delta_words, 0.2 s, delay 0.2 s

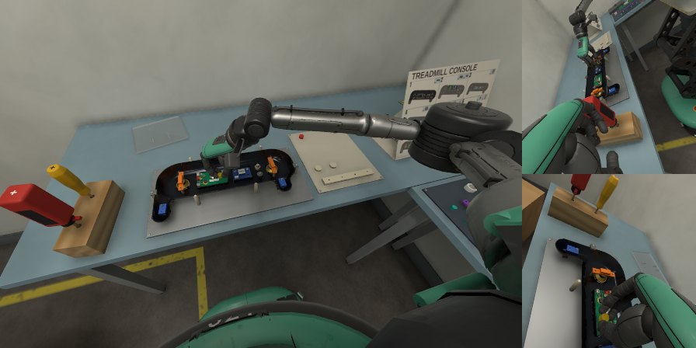R -105 416 327, -1 100 0, -96 0 27, 5, tips 15 37 124, 24 57 126, 6 56 125, -10 41 59, -21 40 53. L -521 293 96, 0 100 -1, -87 0 -49, 16, tips 17 -25 107, 17 -68 108, 6 -43 74, -10 -41 66, -21 -39 59. Base. Head -15 47. Camera 515, 2 79 62, 100 -2 0

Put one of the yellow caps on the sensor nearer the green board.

R left 95 up 1 near 41 tipaway 0 close 5t500505498i499495498m500499500r500500500l500500501 L right 0 tipaway 0 close 1t500500500i500500500m500500500r500500500l500500500
